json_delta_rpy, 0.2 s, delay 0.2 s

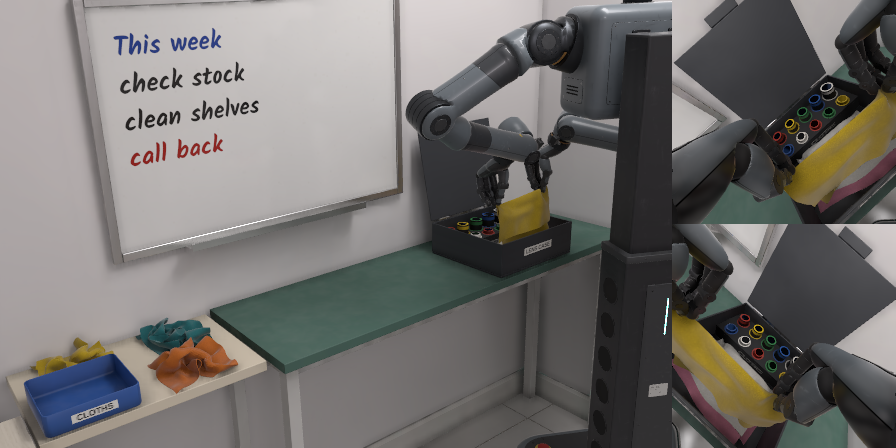R 410 47 206, -11 -5 -99, 82 57 -12, 0, tips 16 37 123, 24 52 125, 6 50 126, -13 48 121. L 324 211 204, -10 -6 -99, -93 -35 11, 0, tips 16 -42 121, 24 -48 124, 6 -45 124, -13 -48 121. Base. Camera -1426 887 740, 95 -12 -30, -14 -99 -5

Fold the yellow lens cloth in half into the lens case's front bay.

{"right": {"position": {"x": -0.7, "y": -0.6, "z": -14.9}, "rotation": {"roll": -0.2, "pitch": 0.2, "yaw": 0.0}}, "left": {"position": {"x": -1.2, "y": -0.5, "z": -15.1}, "rotation": {"roll": 0.1, "pitch": 0.5, "yaw": 0.0}}}
